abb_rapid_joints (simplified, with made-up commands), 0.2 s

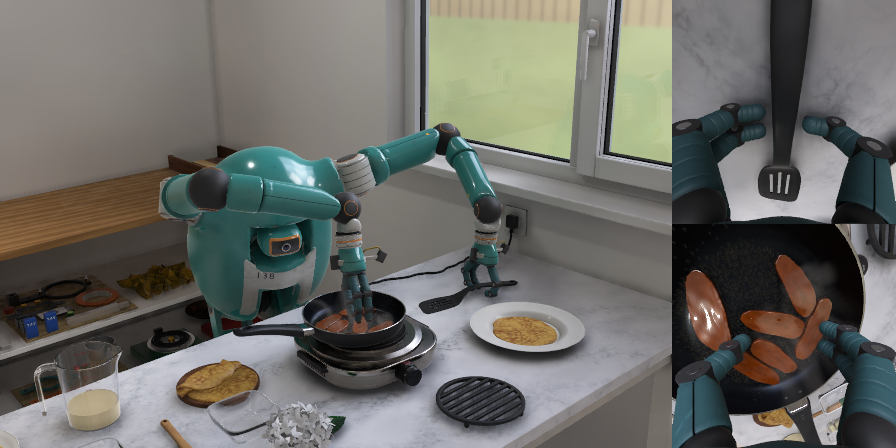R joints 134 33 -94 96 -86 75 -84, 497 55 904, 26 -2 -97, 96 -9 26, 76, tips 0 -47 146, 12 46 147, -12 46 147. L joints 124 129 -127 118 -87 62 15, 299 511 780, 1 -7 -100, 99 10 0, 36, tips 0 27 130, 12 -26 130, -12 -26 131. Torso joints 389. Base. Camera 1973 -585 1662, -88 36 -32, 39 92 -3
T_ROB_R: MoveAbsJ [133.6,33.3,-93.6,96.1,-86.5,75.3,-84.0], v10, fine, tool0;
T_ROB_R: g_MoveTo 76.2;
T_ROB_R: Set_thumb [0.0,-47.1,145.6];
T_ROB_R: Set_index [11.5,46.1,146.8];
T_ROB_R: Set_middle [-11.5,46.2,146.6];
T_ROB_L: MoveAbsJ [123.7,129.3,-126.5,118.2,-86.6,61.8,15.0], v10, fine, tool0;
T_ROB_L: g_MoveTo 35.7;
T_ROB_L: Set_thumb [0.0,27.1,129.6];
T_ROB_L: Set_index [11.5,-25.7,130.1];
T_ROB_L: Set_middle [-11.5,-25.8,130.6];
Set_torso [389.1];
Set_base [0.0,0.0,0.0];

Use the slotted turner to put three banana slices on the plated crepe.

T_ROB_R: MoveAbsJ [133.6,33.2,-93.6,96.0,-86.5,75.3,-84.0], v10, fine, tool0;
T_ROB_R: g_MoveTo 76.0;
T_ROB_R: Set_index [11.5,46.0,146.8];
T_ROB_R: Set_middle [-11.5,46.3,146.8];
T_ROB_L: MoveAbsJ [123.7,129.3,-126.5,118.1,-86.5,61.7,14.9], v10, fine, tool0;
T_ROB_L: g_MoveTo 35.9;
T_ROB_L: Set_index [11.5,-25.8,130.5];
T_ROB_L: Set_middle [-11.5,-25.6,130.2];
